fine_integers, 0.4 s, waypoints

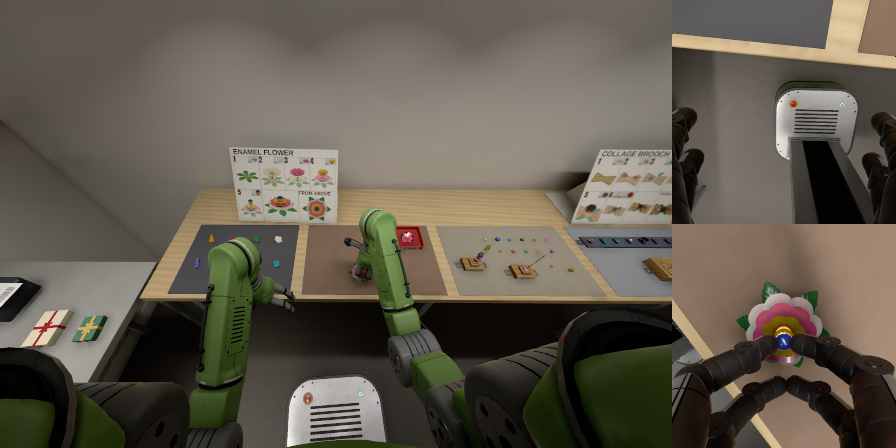R 463 -134 43, 0 0 -100, 87 -49 0, 8, tips 18 -12 146, 18 12 146, -18 8 144, -18 -5 144. L 343 182 103, 0 0 -100, 0 -100 0, 126, tips 18 74 147, 18 -74 147, -18 -74 147, -18 74 147. Base. Camera 107 -5 746, 63 -4 -78, -6 -100 0
46297,-13432,4254,-27105,-15798,-25,796,1792,-1158,14612,1842,1239,14553,-1842,830,14448,-1842,-527,14442,34344,18170,10347,31408,7,-14,12610,1842,7401,14657,1842,-7409,14653,-1842,-7408,14653,-1842,7409,14653,0,0,0

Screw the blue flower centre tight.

46297,-13435,4059,-27143,-15764,28,1639,1775,-1681,14619,1842,1720,14539,-1842,1279,14466,-1842,-1004,14455,34396,18174,10326,31410,10,-3,12610,1842,7401,14657,1842,-7409,14653,-1842,-7408,14653,-1842,7409,14653,37,-5,-1
